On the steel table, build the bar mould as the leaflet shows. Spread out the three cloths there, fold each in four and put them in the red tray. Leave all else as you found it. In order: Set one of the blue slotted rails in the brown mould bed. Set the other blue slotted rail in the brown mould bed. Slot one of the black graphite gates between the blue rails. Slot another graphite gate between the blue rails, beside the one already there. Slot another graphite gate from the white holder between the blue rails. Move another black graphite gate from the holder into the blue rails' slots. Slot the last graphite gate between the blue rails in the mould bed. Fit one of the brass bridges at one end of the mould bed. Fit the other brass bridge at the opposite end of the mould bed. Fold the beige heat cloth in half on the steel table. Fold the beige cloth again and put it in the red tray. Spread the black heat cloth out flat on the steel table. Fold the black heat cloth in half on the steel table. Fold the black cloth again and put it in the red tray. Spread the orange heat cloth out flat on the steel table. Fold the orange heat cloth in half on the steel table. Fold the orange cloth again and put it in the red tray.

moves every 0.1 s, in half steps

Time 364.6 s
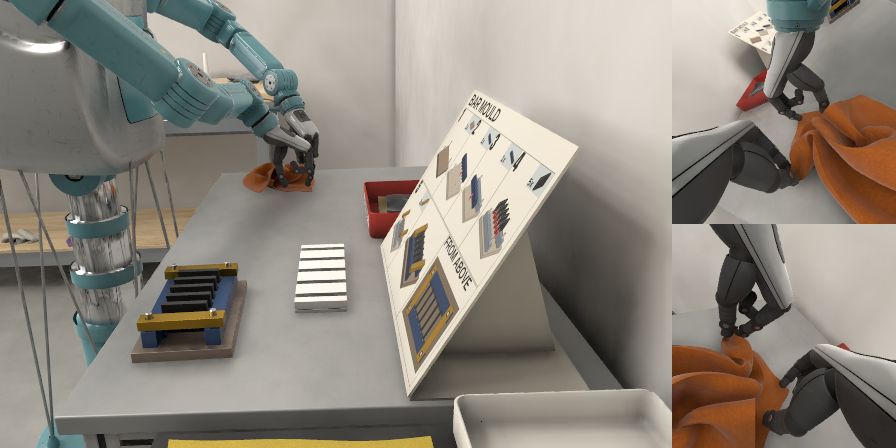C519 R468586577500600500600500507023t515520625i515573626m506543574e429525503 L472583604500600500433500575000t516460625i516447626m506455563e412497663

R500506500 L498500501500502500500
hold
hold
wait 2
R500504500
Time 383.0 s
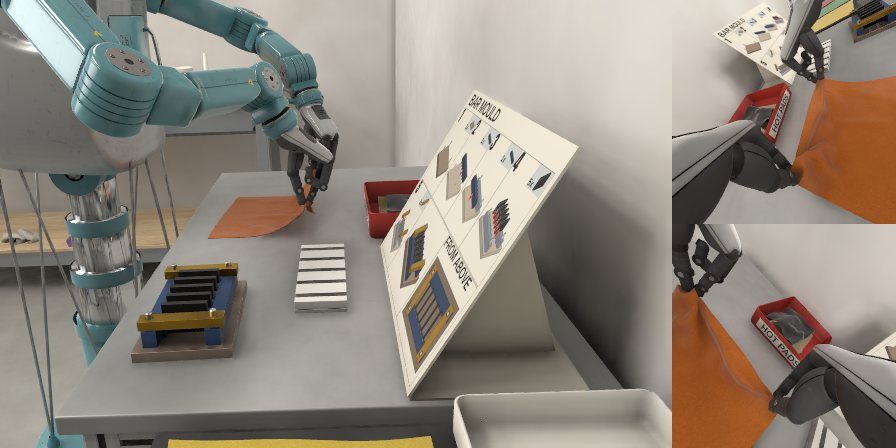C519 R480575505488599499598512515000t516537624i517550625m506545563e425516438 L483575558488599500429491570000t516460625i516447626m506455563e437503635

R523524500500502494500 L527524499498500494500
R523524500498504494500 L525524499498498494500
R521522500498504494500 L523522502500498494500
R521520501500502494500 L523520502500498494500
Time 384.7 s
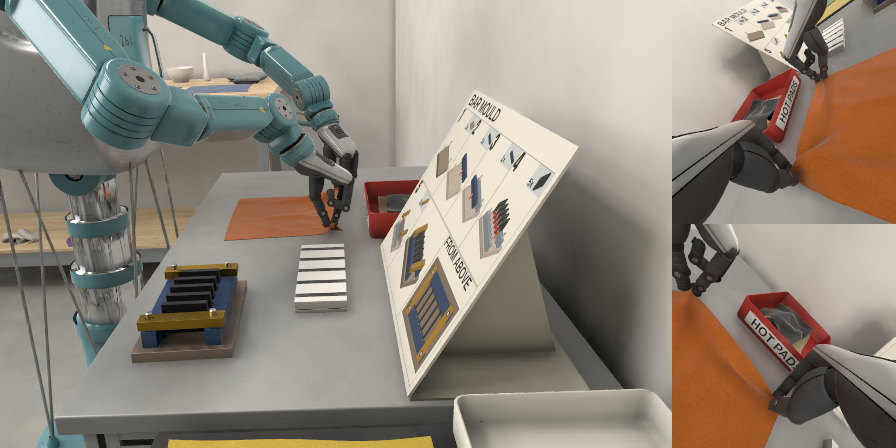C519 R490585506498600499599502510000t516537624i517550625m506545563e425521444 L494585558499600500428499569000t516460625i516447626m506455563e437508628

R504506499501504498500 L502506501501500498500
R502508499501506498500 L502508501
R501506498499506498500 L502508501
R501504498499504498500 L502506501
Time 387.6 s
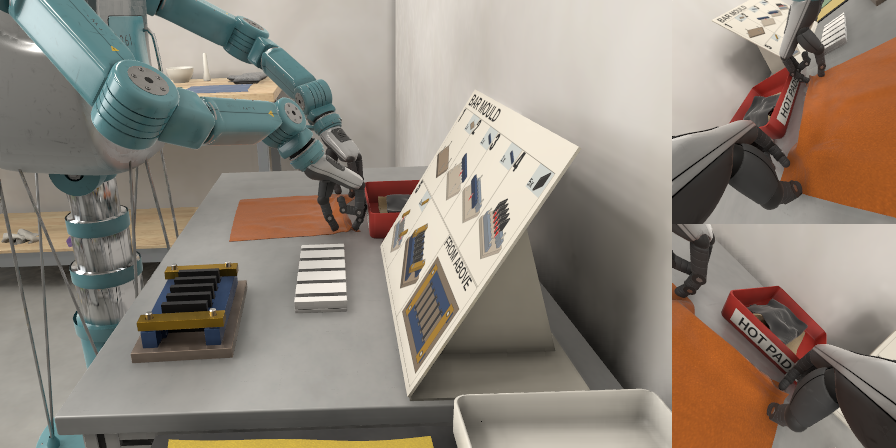C519 R496587505500600500600500502011t515530623i515569625m506544569e427522448 L496587560500600500428500569013t515473624i515433625m506456574e438509627

Lt500502500i499497500
Ri500501500m500500502
R500500500t500499500i500501500 Lt500504501i499496501
R500498500t500497500m500500502 L500498500i500497501
R500492500500498500500t500495500i499500500m500500502 L500494500
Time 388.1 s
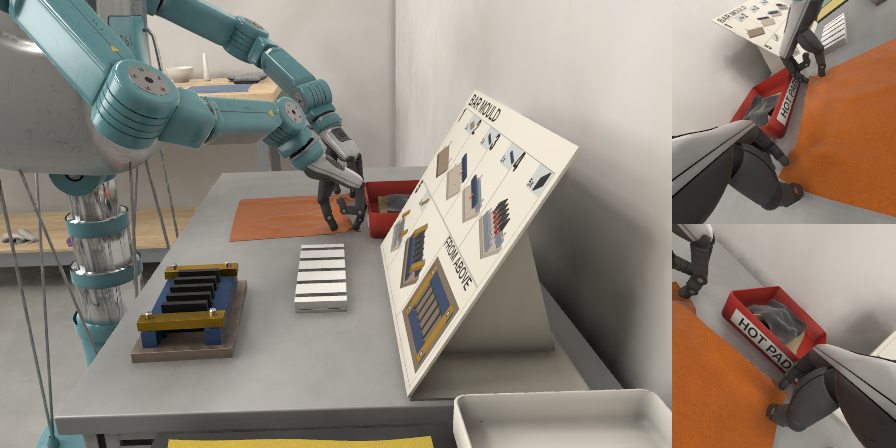C519 R495587505500600500600500502013t515528624i515570625m506543572e427522448 L496587560500600500428500569018t515476625i515430626m506456574e438508627

R500484500500494500500t500495500i500499500m500500502 L500490500i500498500
R498478499500492500500i500499500 L500486500500502500500t500499500i500501500
R496476499500490500500 L498484501
R488478501500486500500 L496484499500504500500
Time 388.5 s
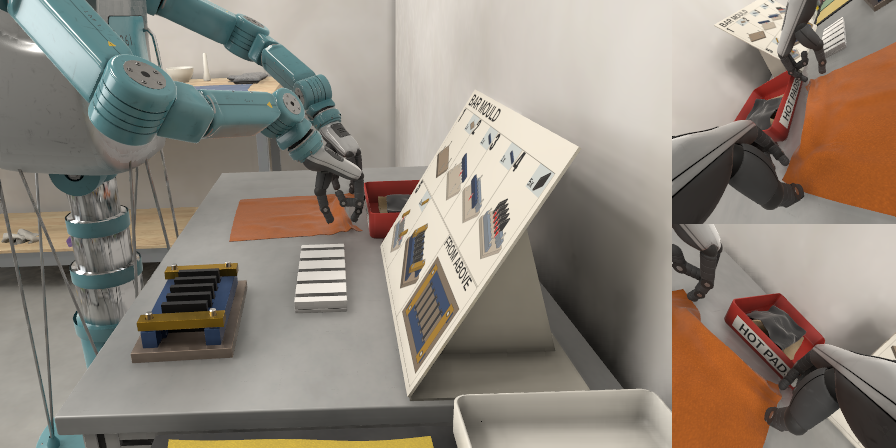C519 R495582505500600500600500509017t515524624i515570625m506543574e427520445 L496584560500600500429500570018t515476625i515430626m506456574e438507629

R482484501500480500500 L496484499500504500500
R473488501500474500500 L489484497501506502500i500501499
R468490498500470500500 L478486494501510502500
R465492499500468500500 L464488491500516500500
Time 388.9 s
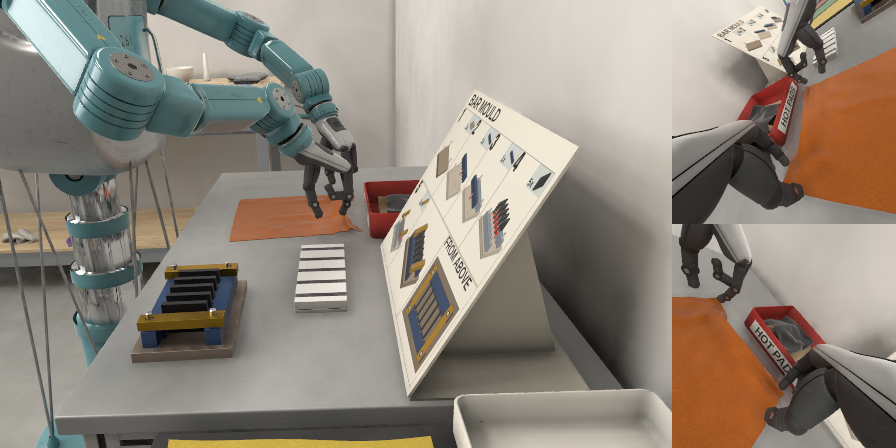C519 R489580505500600500596500528017t515524624i515570625m506543574e425517439 L493581559500600500433500574017t515476625i515431625m506456574e438505631

R463494500501468502500 L454490490500518500500
R461494502501466502500 L447490490500520500500
R463492502500466500500 L445490490500520500500
R463492500500466500500e495474472 L445490488498520501500e496488516
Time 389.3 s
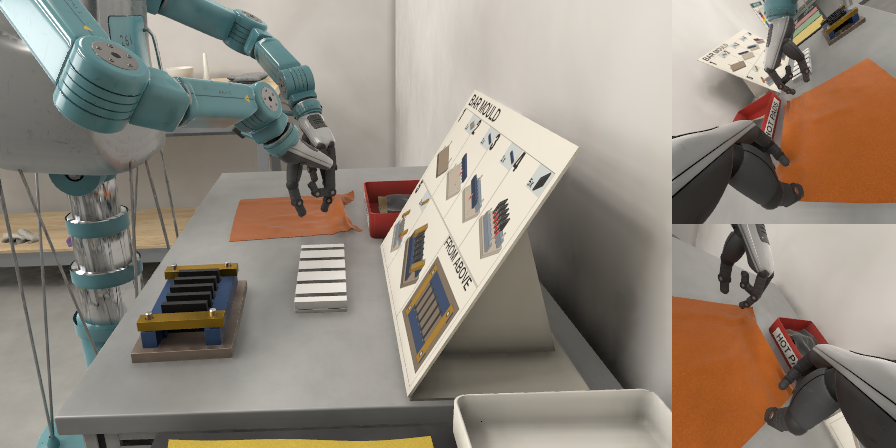C519 R481578505500600500586500551017t515524624i515570625m506543574e423513433 L481579556500600500445500583017t515476625i515431625m506456574e436504635

R463494500500468500500e497472474 L445492488499522502500
R463496500501468502500e496476478 L446494486501522502500
R463496502501466502500 L445498488501520502500
R463496500500466500500 L445500490500520500500
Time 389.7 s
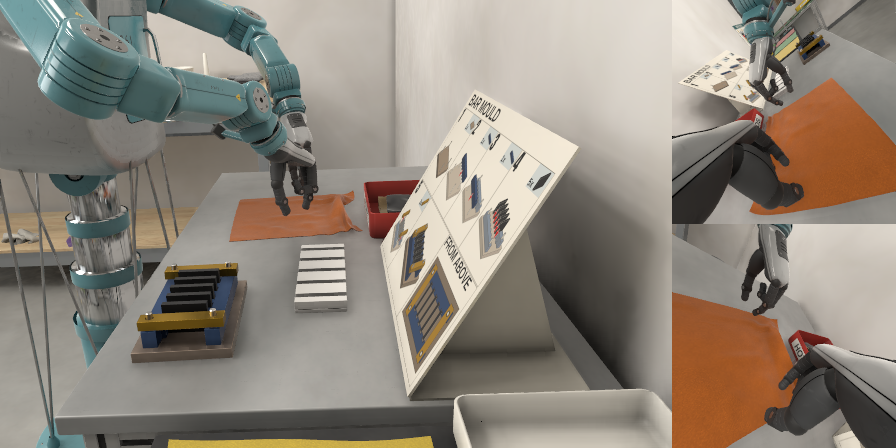C519 R473577505500600500571500570017t515524624i515570625m506543574e422508428 L470577554500600500458500591017t515476625i515431625m506456574e435502638

R461500500500466500500 L444504491500520500500
R463504500501466502500 L443506489500520500500
R463506502501466502500 L444508491501518502500
R461508500500468500500 L445510490501518502500
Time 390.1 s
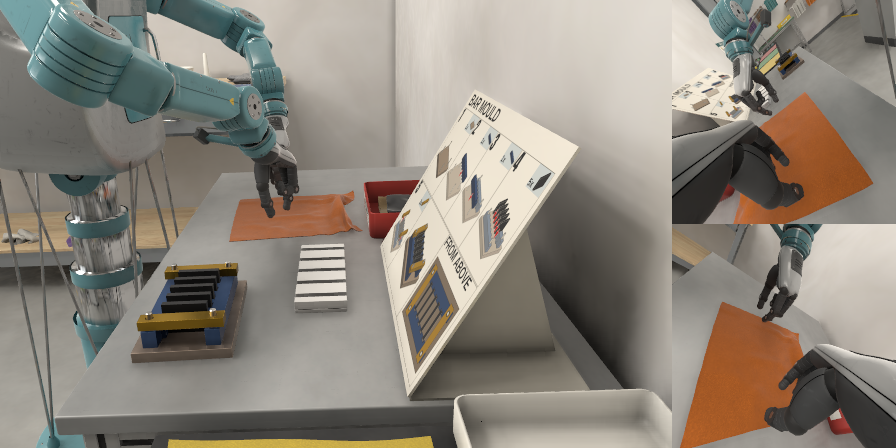C519 R465578505500600500552500585017t515524624i515570625m506543574e421504425 L458579552500600500471500596017t515476625i515431625m506456574e434504639

R459508501500468500500 L445510490500520500500
R460508498501466502500 L448510491500520500500
R463506500501466502500 L452508492498516501500
R461508500500466500500 L461510492498512501500
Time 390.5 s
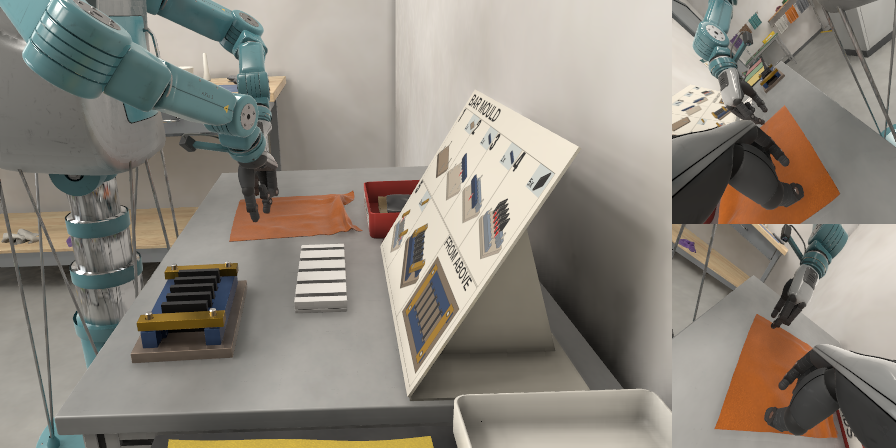C519 R456580505500600500530500595017t515524624i515570625m506543574e421502424 L448581550500600500484500599017t515476625i515431625m506456574e433505640

R461508500500468500500 L470512496500510500500
R465510501500472500500e509490502 L482512497
R473512501500476500500 L491514498500504500500
R480514501500482500500 L496514501
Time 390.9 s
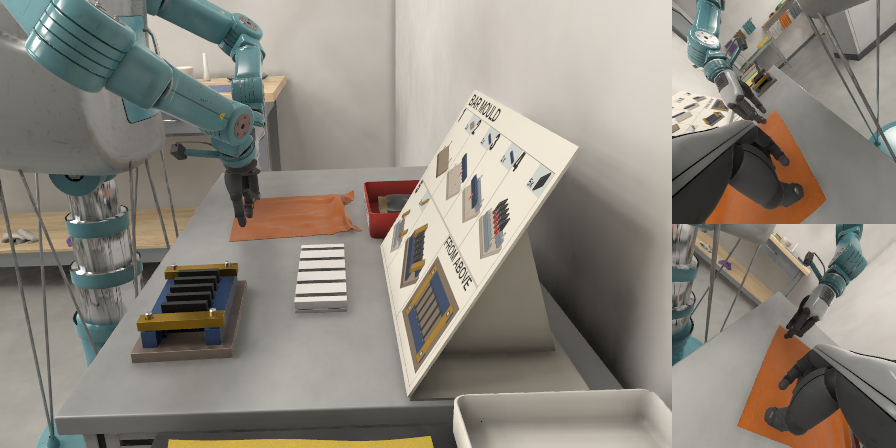C519 R450582506500600500511500599017t515524624i515570625m506543574e423500424 L444584549500600500488500599017t515476625i515431625m506456574e432507639

R487518499501488502500 L496514501
R491520498501494502500 L498514499
R496520499500496500500 L498512499500502500500
R496516501 L498508501
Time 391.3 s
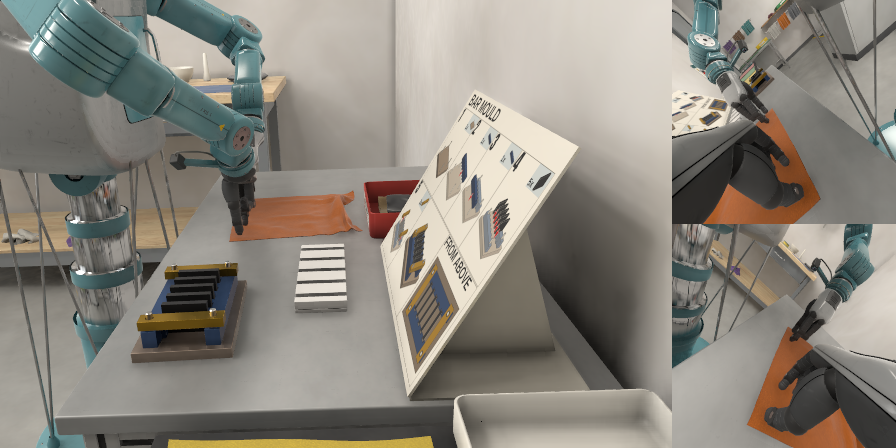C519 R448585505500600500506500600017t515524624i515570625m506543574e423501425 L443586549500600500489500599017t515476625i515431625m506456574e431508638

R498510501500498500500 L498506501
R498506501 L500504500
hold
R500500500
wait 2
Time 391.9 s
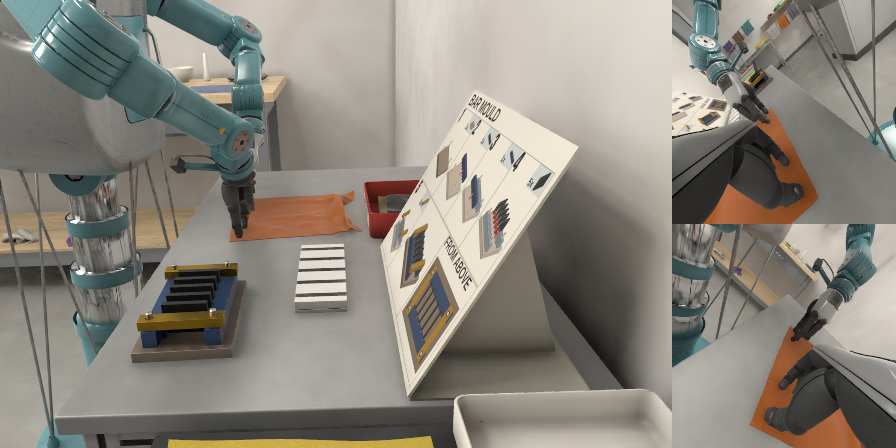C519 R448587506500600500505500600017t515524624i515570625m506543574e423502426 L443587549500600500489500599017t515476625i515431625m506456574e431509638

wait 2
R500502500 L500502500
R500504500 L500504500
R500504500
R500504500 L500504500
hold
Lt501499499
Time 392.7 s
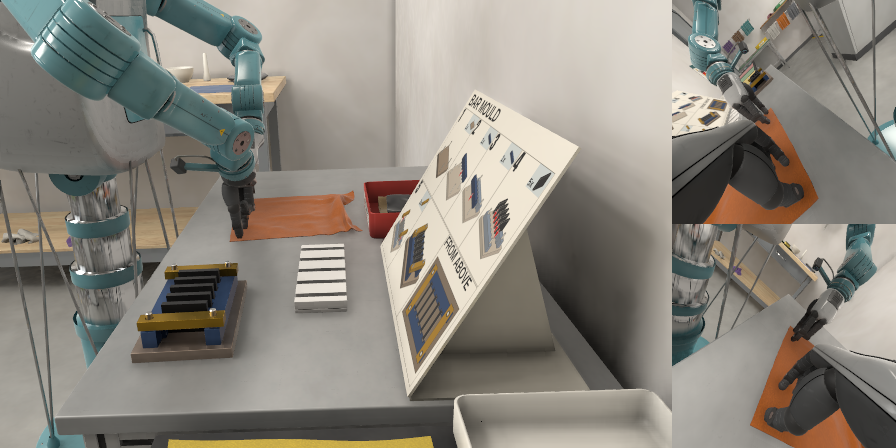C519 R448587506500600500506500600017t515524624i515569625m506543574e423502426 L443587549500600500489500599017t515476624i515431625m506456574e431509638

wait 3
R498504499i499500500 L498504501
R496504499 L496504501t500496500i500503500m500500499
R491504498t500501501 L494502502501500502500t501493499i501506499m500500497
R485504498500502500500t501501501 L490502503501502502500
